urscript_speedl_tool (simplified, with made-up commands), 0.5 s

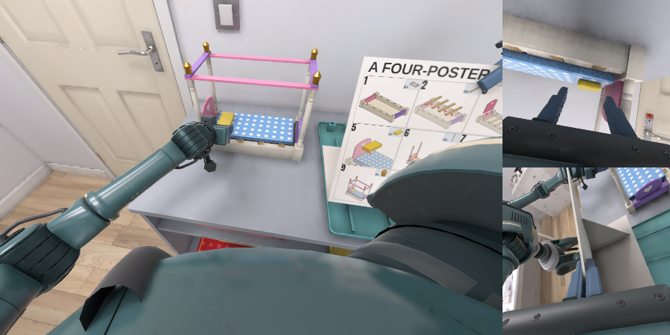R 411 166 341, -72 65 -25, 14 49 86, 3. L -99 391 500, 17 48 86, -98 1 19, 60. Base. Head -27 49. Camera 493, 0 76 65, 100 0 0

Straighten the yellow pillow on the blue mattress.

right: speedl(in_tool([0.000, 0.000, 0.000, 0.00, 0.00, 0.00]), a=5)
right: rq_move(254)
left: speedl(in_tool([-0.001, 0.004, 0.026, -0.02, -0.02, -0.01]), a=5)
left: rq_move(117)
set_base([0.000, 0.000, 0.000])
set_head([0.00, 0.00])
